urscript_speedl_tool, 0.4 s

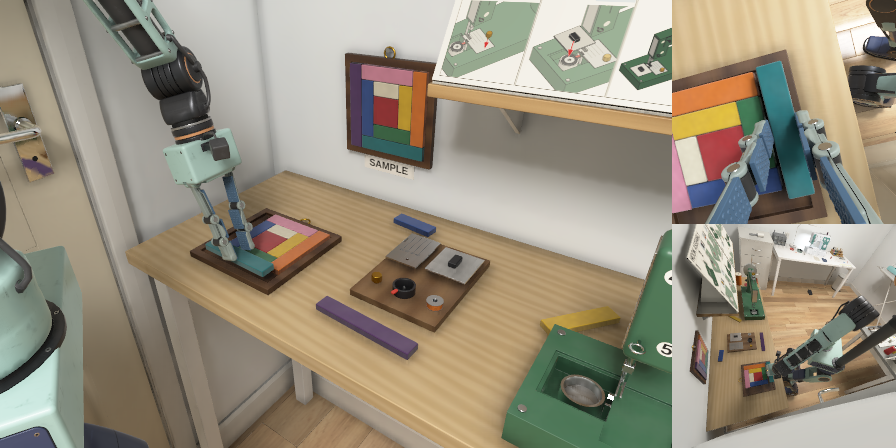R -182 430 682, 23 96 -16, -60 1 -80, 27. Base. Camera 1248, -2 51 86, 100 3 0

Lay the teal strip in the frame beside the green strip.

speedl(in_tool([0.006, -0.007, 0.011, -0.02, 0.02, 0.02]), a=5)
rq_move(216)
set_base([0.000, 0.000, 0.000])
